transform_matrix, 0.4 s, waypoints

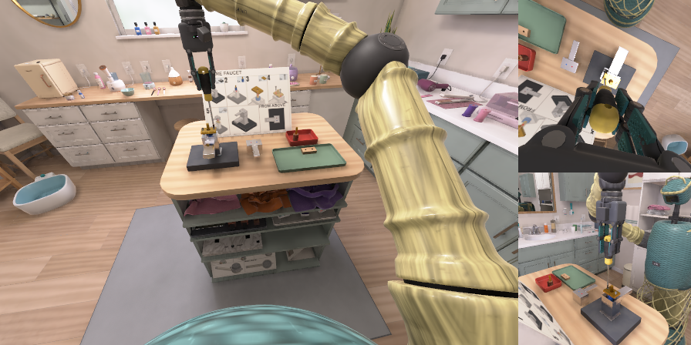R 773 115 300, -1 0 -100, -21 98 0, 31. Base. Camera 132 -34 463, 76 -2 -65, -4 -100 -2
matrix: -0.977 -0.213 -0.005 0.773 -0.213 0.977 0.003 0.115 0.004 0.004 -1.000 0.300; gripper: 0.031
base: 0.000 0.000 0.000

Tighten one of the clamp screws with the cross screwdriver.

matrix: -0.875 0.484 -0.006 0.773 0.484 0.875 0.004 0.115 0.007 0.000 -1.000 0.298; gripper: 0.021
